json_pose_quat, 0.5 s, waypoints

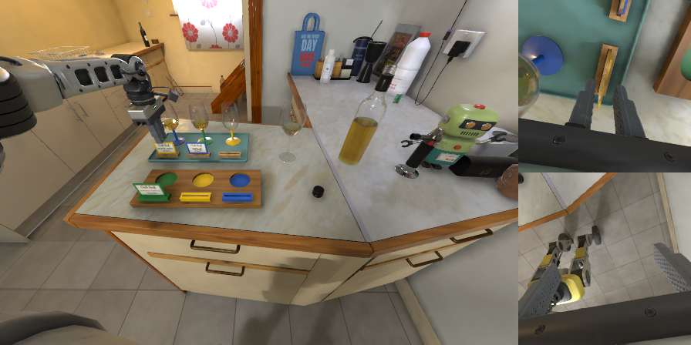R 311 -346 402, 0 0 -100, 0 -100 0, 110. L 553 449 84, 0 0 -100, -98 -19 0, 22. Base. Head 12 44. Camera 121 17 407, 71 15 -69, 20 -98 0
{"right": {"position": [0.311, -0.346, 0.402], "rotation": [0.000, -1.000, 0.000, 0.000], "gripper": 0.110}, "left": {"position": [0.553, 0.449, 0.084], "rotation": [0.002, 0.773, -0.635, 0.000], "gripper": 0.022}, "base": [0.000, 0.000, 0.000], "head": [0.202, 0.763]}

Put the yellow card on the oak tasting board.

{"left": {"position": [0.553, 0.451, 0.057], "rotation": [0.002, 0.773, -0.635, 0.001]}}
